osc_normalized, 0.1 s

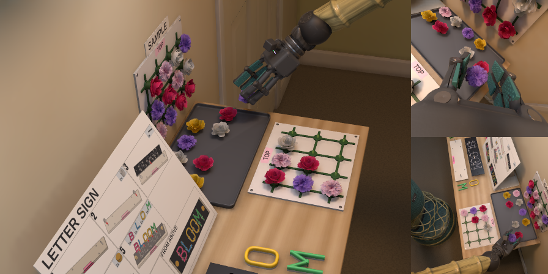R 878 -162 104, 46 63 -63, 81 -59 0, 48. Base. Camera 111 869 963, 52 -58 -62, -77 -64 -5

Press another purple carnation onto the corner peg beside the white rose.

[-0.146, -0.014, 0.004, 0.006, -0.001, 0.072, 0.40, 0.000, 0.000, 0.000]
